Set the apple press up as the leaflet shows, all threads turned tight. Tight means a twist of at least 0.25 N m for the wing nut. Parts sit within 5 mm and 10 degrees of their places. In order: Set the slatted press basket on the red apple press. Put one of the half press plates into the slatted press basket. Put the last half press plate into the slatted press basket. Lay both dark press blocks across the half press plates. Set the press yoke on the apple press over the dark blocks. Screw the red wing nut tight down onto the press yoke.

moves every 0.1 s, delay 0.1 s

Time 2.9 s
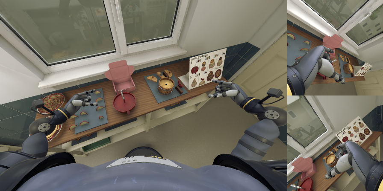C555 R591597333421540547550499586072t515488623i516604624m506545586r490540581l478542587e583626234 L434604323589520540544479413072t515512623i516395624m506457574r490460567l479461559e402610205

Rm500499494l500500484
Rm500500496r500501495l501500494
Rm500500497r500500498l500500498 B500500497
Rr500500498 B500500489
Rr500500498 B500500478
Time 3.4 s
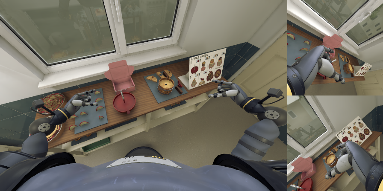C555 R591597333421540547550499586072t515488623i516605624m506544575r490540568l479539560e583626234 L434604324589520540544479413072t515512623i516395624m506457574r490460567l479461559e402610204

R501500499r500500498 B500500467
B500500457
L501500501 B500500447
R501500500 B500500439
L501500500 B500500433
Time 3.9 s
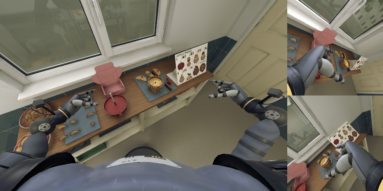C555 R591597333421540547550499586072t515488623i516605624m506544575r490540566l478539560e583626236 L434604324589520540544479413072t515512623i516395624m506457574r490460567l479461559e402610202

R501500499 B500500428
B500500424
B500500422
B500500421
B500500421
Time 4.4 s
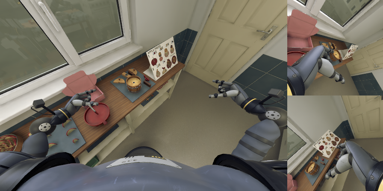C555 R592597333421540547550499586072t515488623i516605624m506544575r490540566l478539560e583626236 L434604324589520540544479413072t515512623i516395624m506457574r490460567l479461559e402610202

B500500423
B500500427
B500500432
B500500439
B500500447
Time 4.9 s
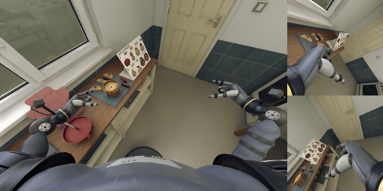C555 R592597333421540547550499586072t515488623i516605624m506544575r490540566l478539560e583626236 L434604324589520540544479413072t515512623i516395624m506457574r490460567l479461559e402610202

R499500501 B500500455
B500500465
B500500476
B500500487
R498499501 L498500499 B502500496
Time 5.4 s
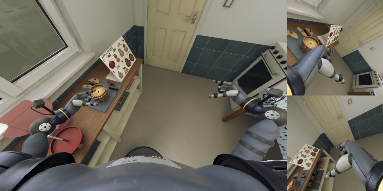C555 R592598333421540547550499586072t515488623i516605624m506544575r490540566l478539560e583626234 L434604324589520540544479413072t515512623i516395624m506457574r490460567l479461559e402610204

B510500500
R499500501 B521500501
B533500500
B543500500
B552500499
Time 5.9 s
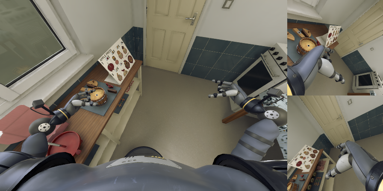C555 R591597333421540547550498586072t515488623i516605624m506544575r490540566l478539560e583626232 L434604324589520540544479413072t515512623i516395624m506457574r490460567l479461559e402610203

B559500499
B563500499
B565500499
B565500499
B563500499
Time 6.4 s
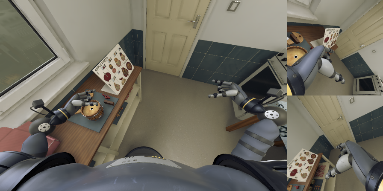C555 R591597333421540547550499586072t515488623i516605624m506544575r490540566l478539560e583626230 L434604323589520540544479413072t515512623i516395624m506457574r490460567l479461559e402610201

B558500499
B552500500
B543500500
B533500500
B522500499
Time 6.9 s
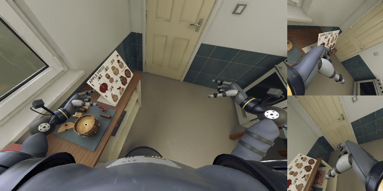C556 R591598333421540546550499587072t515488623i516605624m506544575r490540566l478539560e583626231 L434605323589520540544479413072t515512623i516395624m506457574r490460567l479461559e402610202

B510500500
B502500503
B499500509
L500499498 B499500517
B500500525
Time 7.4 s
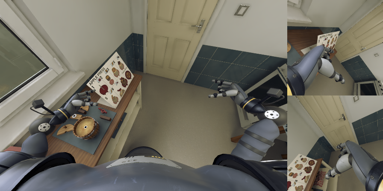C555 R591597333421540547550499586072t515488623i516605624m506544575r490540566l478539560e583626234 L434604324589520540544479413072t515512623i516395624m506457574r490460567l479461559e401610206

B500500532
B500500538
R499500500 B500500544
L499499498 B500500550
B500500557
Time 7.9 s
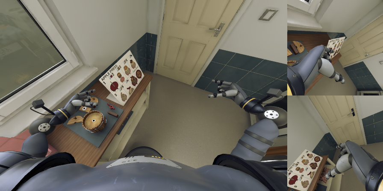C555 R591598333421540547550499587072t515488623i516605624m506544575r490540566l478539560e583626232 L434604323589520540544479413072t515512623i516395624m506457574r490460567l479461559e401610207

B500500562
B500500567
R499499500 B500500571
L499500499 B500500574
B500500577
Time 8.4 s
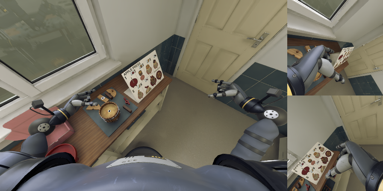C555 R591597333421540547550499587072t515488623i516605624m506544575r490540566l478539560e583626232 L434604323589520540544479413072t515512623i516395624m506457574r490460567l479461559e401610207

R500500500 B500500580
B500500583
B500500584
B500500584
B500500584
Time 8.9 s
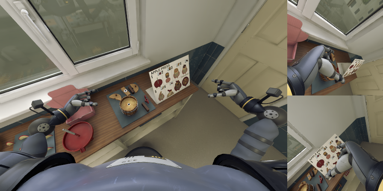C555 R591597333421540546550499587072t515488623i516605624m506544575r490540566l478539560e583626231 L434604323589520540544479413072t515512623i516395624m506457574r490460567l479461559e401610207

B500500584
R500500500 B500500582
B500500580
B500500577
B500500574
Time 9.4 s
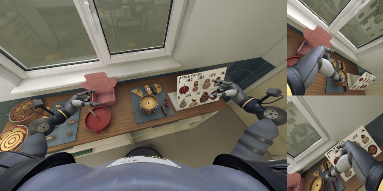C555 R591597333421540546550499587072t515488623i516605624m506544575r490540566l478539560e583626232 L434604323589520540544479413072t515512623i516395624m506457574r490460567l479461559e401610207

B500500570
B500500565
B500500560
R501500499 B500500554
L501500500 B500500549
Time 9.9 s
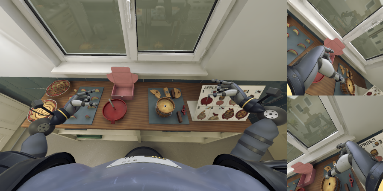C555 R591597333421540546550499587072t515488623i516605624m506544575r490540566l478539560e583626232 L434604323589520540544479413072t515512623i516395624m506457574r490460567l479461559e401610206

B500500542
B500500536
B500500528
L501500501 B500500521
R501500499 B500500514
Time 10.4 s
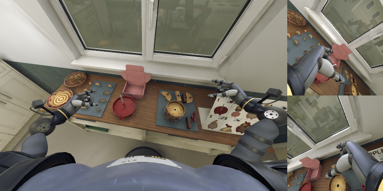C555 R591597333421540547550499586072t515488623i516605624m506544575r490540566l478539560e583626233 L434604323589520540544479413072t515512623i516395624m506457574r490460567l479461559e402610205

B500500507
hold
hold
R499508503496500495500t500505501i500495501 L513499505495502503500t500495501i500505501
R496518506492499490500t500512501i500489501 L528498510489503507500t500488501i500511501
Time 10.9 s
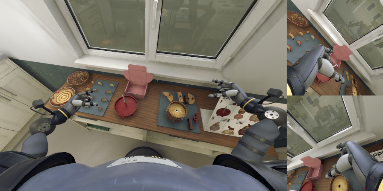C555 R591598333421541546550499586072t515488623i516605624m506544575r490540566l478539560e583626234 L435605324589521540544478413072t515512623i516395624m506457574r490460567l479461559e402610205

R493532506490496485500t500512501i500488501 L542497516483505510500t500488501i500512501
R490544502490493482500t500513500i500488500 L550496519480507512500t500487500i500512500
R491548495492491483500t500510501i500490501m500500499l501501499 L552497518482509513500t500490501i500510501m500500499r500500499e474495589
R492548489495489486500t500502500i500497500l501500500 L550498514486511513500t500498500i500503500m500499500e486492588
R494550486496487487500t500508500i500492500 L550502511490514513500t500492500i500508500
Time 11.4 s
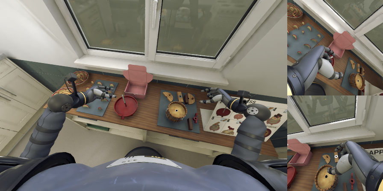C555 R587620332433568529540500592045t515506625i516587626m506544574r490540566l479539559e587624229 L459604331586548517539461416045t515494625i516413626m506457574r490460566l479461559e391612236

R497554487495486486500t501519499i501481499m500500497r500500497l500500498 L555509509494517512500t501481499i501519499m500500498r500500497l500499498
R500555491496488488500t500504500i500496500m500499500r500501500l500501500 L559516509499517511500t500496500i500504500m500501500r499500500l500499500
R502554495498492492500t499494500i499507500m500500501l500500501e494501495 L559523509504515510500t499506500i499493500m500500501r500500501l500500501
R501545498499496496500t499489500i499513500 L556527509507512510500t499511500i499487500
R499531499 L554528510509509510500
